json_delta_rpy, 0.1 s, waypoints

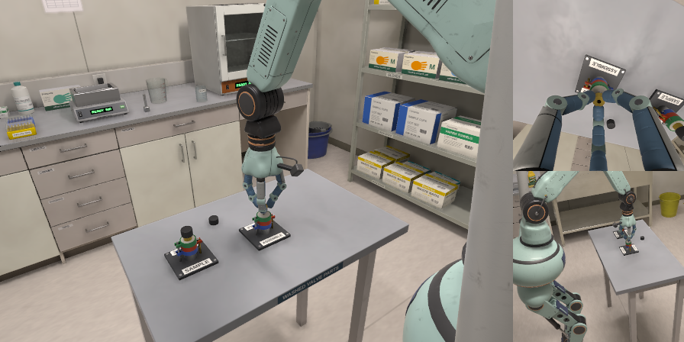R 446 82 87, 0 0 -100, 13 99 0, 14, tips 0 -14 146, 13 8 146, -13 8 146. Base. Camera -145 427 524, 78 -43 -45, -50 -86 -3

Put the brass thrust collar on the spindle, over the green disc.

{"arm": {"position": {"x": 0.0, "y": 0.0, "z": -6.0}, "rotation": {"roll": 0.0, "pitch": 0.2, "yaw": -0.2}, "grip": 0.00, "thumb": {"thumb_x": 0.0, "thumb_y": 7.5, "thumb_z": -3.2}, "index": {"index_x": -9.1, "index_y": -6.1, "index_z": -5.1}, "middle": {"middle_x": 9.3, "middle_y": -4.2, "middle_z": -4.3}}, "base": {"forward": 0.2, "left": -0.1, "turn_left": 0.0}}
